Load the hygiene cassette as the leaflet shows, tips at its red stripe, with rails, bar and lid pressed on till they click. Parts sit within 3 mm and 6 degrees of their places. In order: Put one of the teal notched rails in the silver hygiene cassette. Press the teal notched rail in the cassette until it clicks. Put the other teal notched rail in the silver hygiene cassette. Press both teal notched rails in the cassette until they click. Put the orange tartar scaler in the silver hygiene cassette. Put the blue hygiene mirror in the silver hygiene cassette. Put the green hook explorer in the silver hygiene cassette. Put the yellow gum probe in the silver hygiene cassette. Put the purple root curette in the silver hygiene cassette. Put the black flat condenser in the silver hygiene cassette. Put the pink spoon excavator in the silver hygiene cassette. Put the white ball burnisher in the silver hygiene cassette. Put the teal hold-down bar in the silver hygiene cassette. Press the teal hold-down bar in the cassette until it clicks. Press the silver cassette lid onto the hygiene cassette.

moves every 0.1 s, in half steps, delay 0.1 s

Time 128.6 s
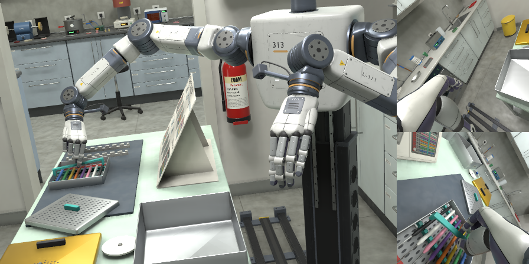C518 R385648654478597488532495405000t515536624i516558626m507544567r490540560l480539555e450557697 L533602483500600500551500586096t515512623i521394624m504394625r487393622l472396602e618594512

R502512499500530500500
R503508498500530500500
R502510499500528500500
R500510500501524502500
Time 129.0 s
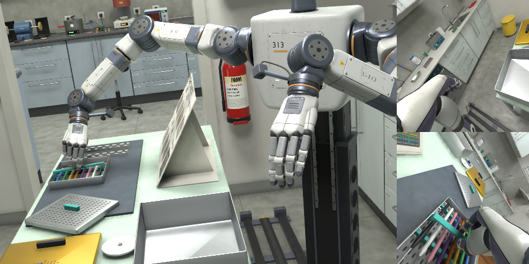C518 R385650653476597492511495401000t514536624i516558626m507544567r490540560l480539555e451555699 L533602483500600500551500586096t515512623i521394624m504394625r487393622l472396602e618594512

R502508499501514502500
R502502499500506500500
hold
hold
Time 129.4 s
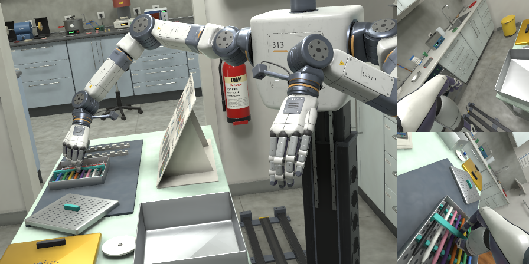C518 R385652654476597495502495400000t515536624i516558626m507544567r490540560l480539555e452553700 L533602483500600500551500586096t515512623i521394624m504394625r487393622l472396602e618594512

R500504500
R499508498498502501500
R501512497
R502512499
